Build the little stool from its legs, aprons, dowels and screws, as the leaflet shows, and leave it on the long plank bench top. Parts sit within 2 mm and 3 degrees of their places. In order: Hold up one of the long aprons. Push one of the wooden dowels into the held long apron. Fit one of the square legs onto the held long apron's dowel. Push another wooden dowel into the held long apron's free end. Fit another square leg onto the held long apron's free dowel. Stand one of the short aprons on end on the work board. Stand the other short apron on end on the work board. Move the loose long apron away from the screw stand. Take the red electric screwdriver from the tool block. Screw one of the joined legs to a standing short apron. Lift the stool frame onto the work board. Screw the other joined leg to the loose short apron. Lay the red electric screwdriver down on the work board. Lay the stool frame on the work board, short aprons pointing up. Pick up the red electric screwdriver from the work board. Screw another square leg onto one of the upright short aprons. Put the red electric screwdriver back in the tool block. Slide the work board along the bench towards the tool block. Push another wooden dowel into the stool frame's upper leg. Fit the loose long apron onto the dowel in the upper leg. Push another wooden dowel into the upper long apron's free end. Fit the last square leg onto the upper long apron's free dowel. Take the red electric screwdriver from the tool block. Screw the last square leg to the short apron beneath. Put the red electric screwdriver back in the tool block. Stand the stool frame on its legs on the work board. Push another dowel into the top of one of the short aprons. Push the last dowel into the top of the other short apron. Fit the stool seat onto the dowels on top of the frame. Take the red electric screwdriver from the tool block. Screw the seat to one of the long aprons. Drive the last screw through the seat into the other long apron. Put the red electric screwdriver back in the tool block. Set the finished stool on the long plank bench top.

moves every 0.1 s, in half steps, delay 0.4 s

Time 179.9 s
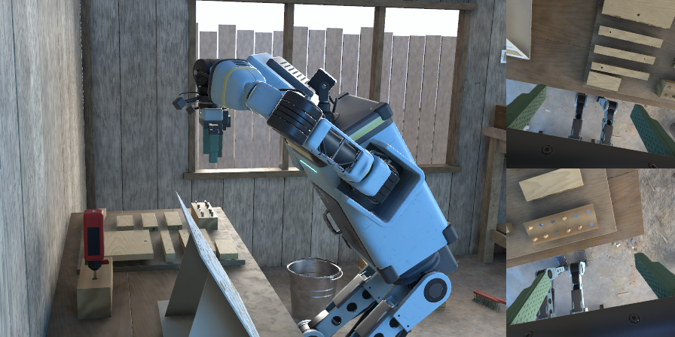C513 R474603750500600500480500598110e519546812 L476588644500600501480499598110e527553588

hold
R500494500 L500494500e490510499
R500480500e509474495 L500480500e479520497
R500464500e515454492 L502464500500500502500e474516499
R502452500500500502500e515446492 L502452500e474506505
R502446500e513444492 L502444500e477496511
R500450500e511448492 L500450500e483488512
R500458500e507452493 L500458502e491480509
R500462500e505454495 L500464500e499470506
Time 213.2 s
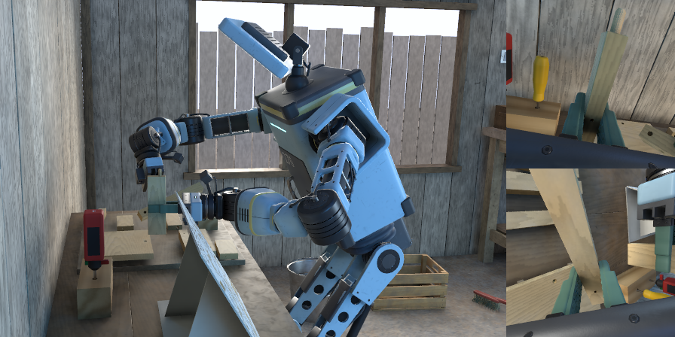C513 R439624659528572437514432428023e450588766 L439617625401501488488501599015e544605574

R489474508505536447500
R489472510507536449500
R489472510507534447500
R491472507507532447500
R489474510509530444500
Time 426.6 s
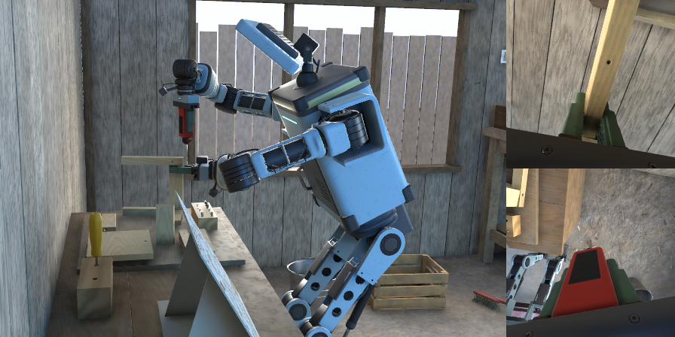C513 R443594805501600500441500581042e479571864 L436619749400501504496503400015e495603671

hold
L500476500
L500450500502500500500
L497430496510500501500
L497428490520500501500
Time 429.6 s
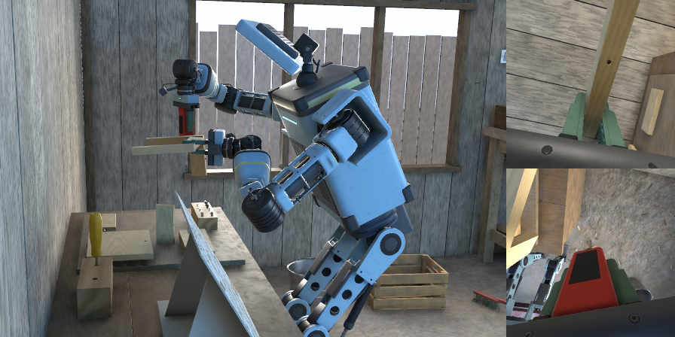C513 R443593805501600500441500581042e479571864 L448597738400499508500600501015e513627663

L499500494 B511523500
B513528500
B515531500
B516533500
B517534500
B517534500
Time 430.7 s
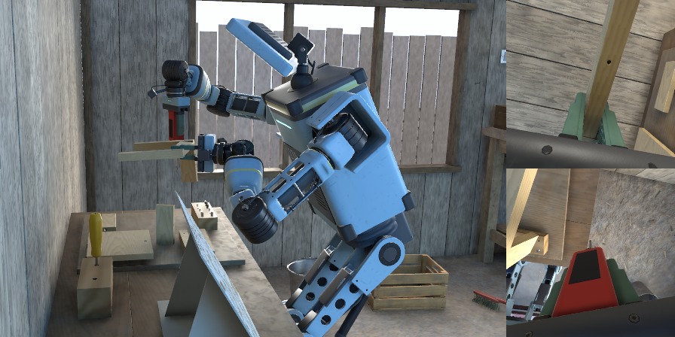C513 R437594779501600500441500581042e473571838 L441598712400500508500600501015e506627637

B503506500
hold
hold
hold
hold
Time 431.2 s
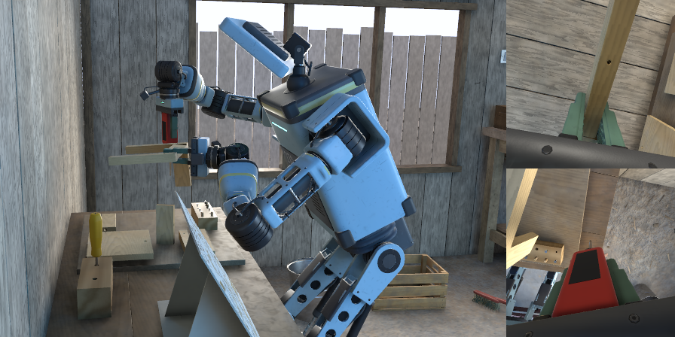C513 R433593765501600501441500581042e470571825 L438598699400500508500600501015e503627624

hold
hold
R521508479500512500500e500490500 L498522488
R545516456500526500500e502476502 L495548476
R561522440500534502500e499466496 L494560471
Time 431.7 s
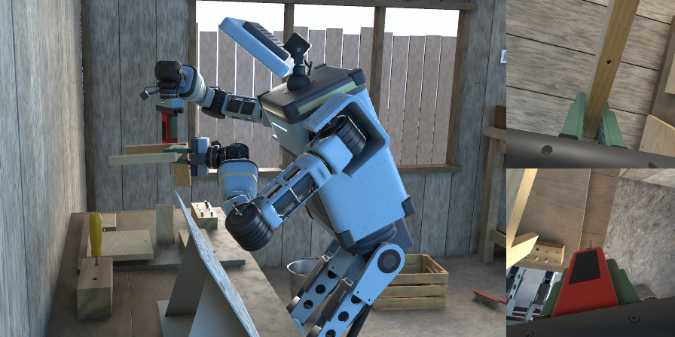C513 R434593766501600500441500581042e470571825 L438598699400500508500600501015e503627624

R568524433500538500500e492468485 L494560471
R570530432500540500500e482484474 L493560477
R568528433498540500500e478496471 L494556485
R561526440498536500500e477496465 L497548492
R550520449500530500500 L500540498
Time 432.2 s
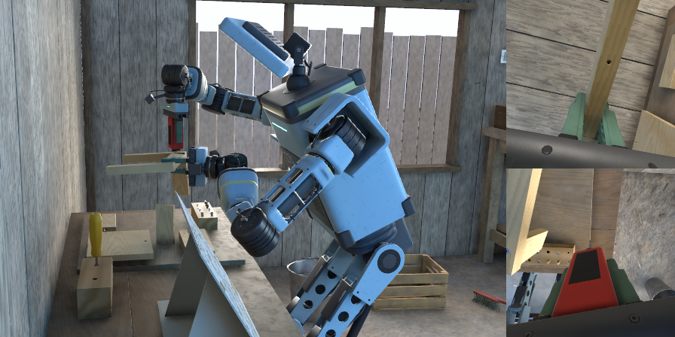C513 R441597758501600501455500589042e470567825 L437606695400499508500600501015e508630619

R530510470500518500500 L502522500
L502510500
hold
hold
L500498500
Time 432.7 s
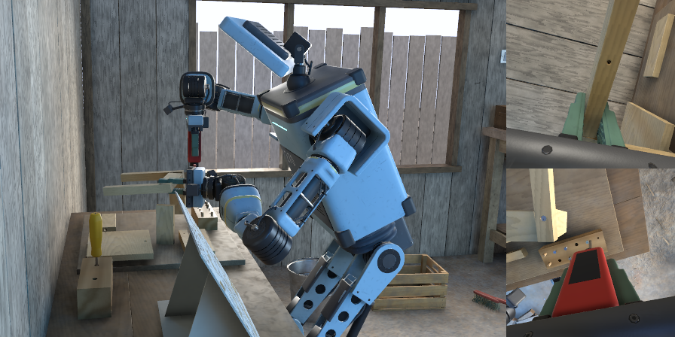C513 R458604741500600500487500599042e464565816 L436620691400499508499600501015e515633614

hold
R502504500
R502516502500500498500
R502524502
R502520502
R502512500
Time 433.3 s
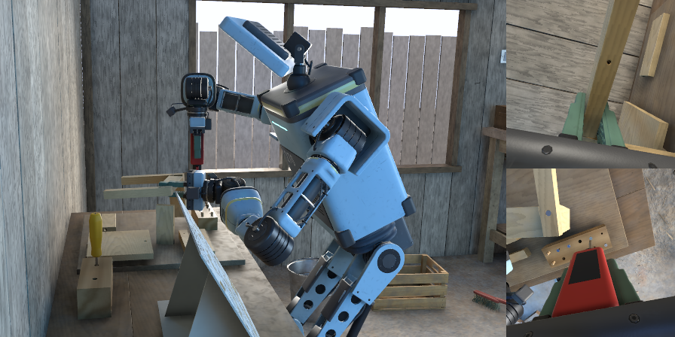C513 R459605740501600500490500599042e464565815 L436621691400500508500600501015e515633614

R500504500
hold
hold
hold
hold
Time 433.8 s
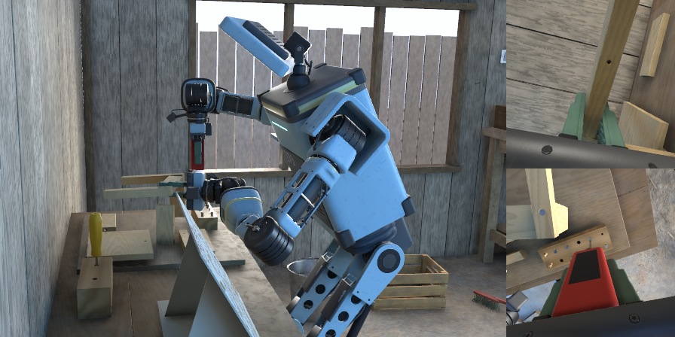C513 R459610740502600500490500599042e464568816 L436621691400500508500600501015e515633614

hold
R502498502
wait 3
R498500500
R498504500
R498508500
R500508500
hold
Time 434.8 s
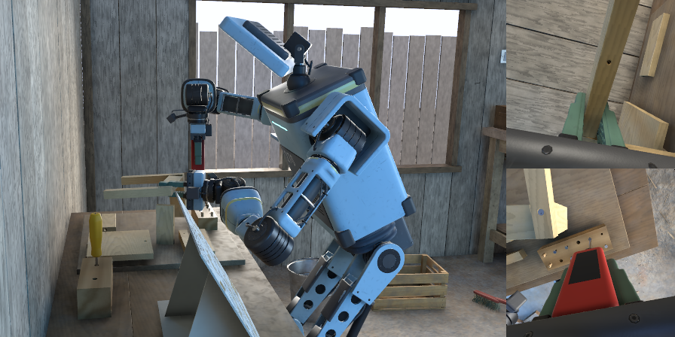C513 R459610740502600500490500599042e464568816 L436621691400500508500600501015e515633614

R500508500
hold
hold
hold
hold
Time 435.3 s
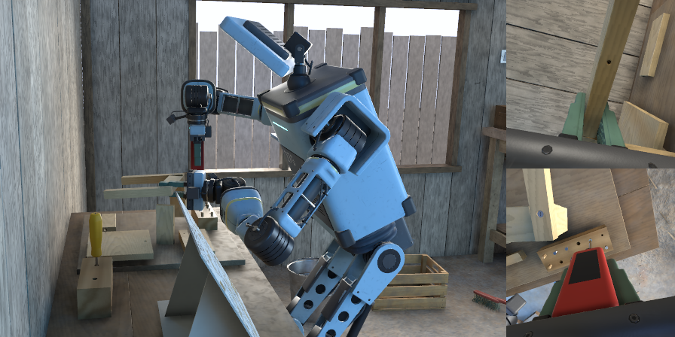C513 R459611740501600500490500599042e464568816 L436621691400500508500600501015e515633614

hold
hold
hold
hold
hold
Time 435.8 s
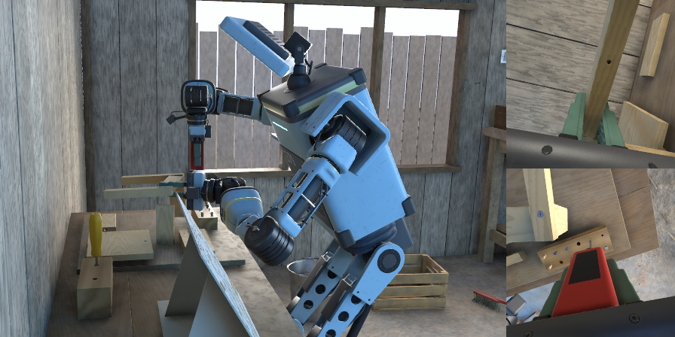C513 R459611740501600500490500599042e464568816 L436621691400500508500600501015e515633614

hold
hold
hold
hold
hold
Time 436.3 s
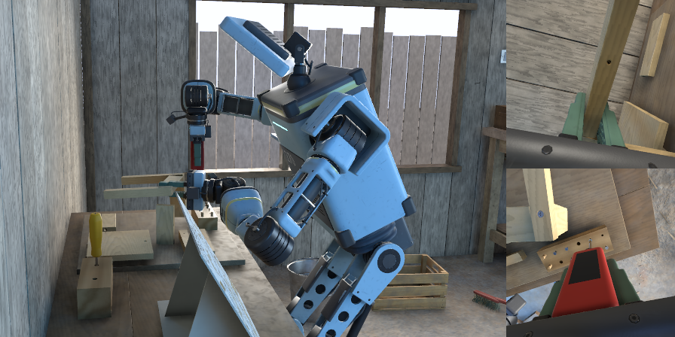C513 R459611740502600500490500599042e464568816 L436621691400500508500600501015e515633614

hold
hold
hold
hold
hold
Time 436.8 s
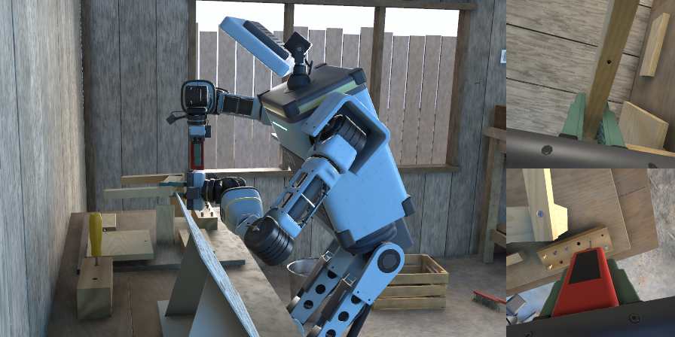C513 R459611740502600500490500599042e464568816 L436621691400500508500600501015e515633614

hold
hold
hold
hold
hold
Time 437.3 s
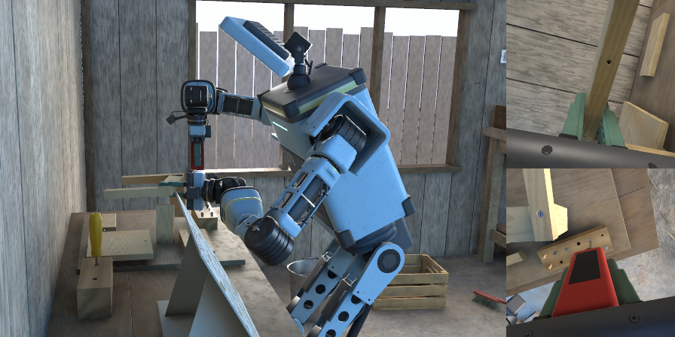C513 R459611740502600500490500599042e464568816 L436621691400500508500600501015e515633614

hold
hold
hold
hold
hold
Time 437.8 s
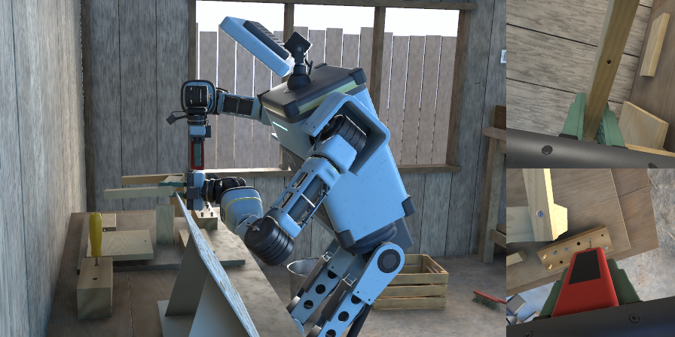C513 R459611740502600500490500599042e464568816 L436621691400500508500600501015e515633614

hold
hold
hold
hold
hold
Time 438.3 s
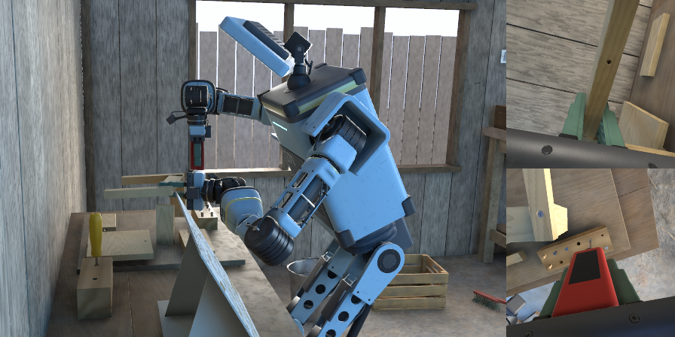C513 R459611740502600500490500599042e464568816 L436621691400500508500600501015e515633614

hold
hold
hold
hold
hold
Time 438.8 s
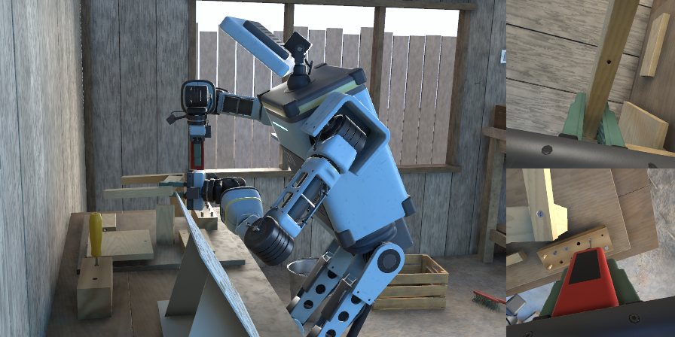C513 R459611740502600500490500599042e464568816 L436621691400500508500600501015e515633614

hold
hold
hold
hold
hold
